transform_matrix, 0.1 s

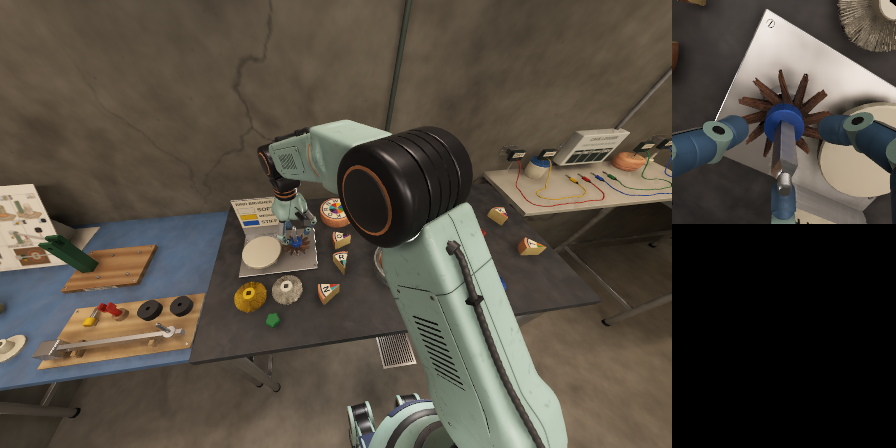R 511 258 110, 0 0 -100, 3 100 0, 54, tips 0 -35 146, 30 17 146, -30 17 146. Base. Camera 51 198 628, 67 -10 -73, -15 -99 0
matrix: -0.999 0.032 0.001 0.511 0.032 0.999 0.004 0.258 0.000 0.004 -1.000 0.110; gripper: 0.054; thumb: 0.000 -0.035 0.146; index: 0.030 0.017 0.146; middle: -0.030 0.017 0.146
base: 0.000 0.000 0.000

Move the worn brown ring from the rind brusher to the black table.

matrix: -0.999 0.032 0.000 0.511 0.032 0.999 0.004 0.258 0.000 0.004 -1.000 0.090; gripper: 0.046; thumb: 0.000 -0.031 0.146; index: 0.026 0.015 0.146; middle: -0.026 0.015 0.146
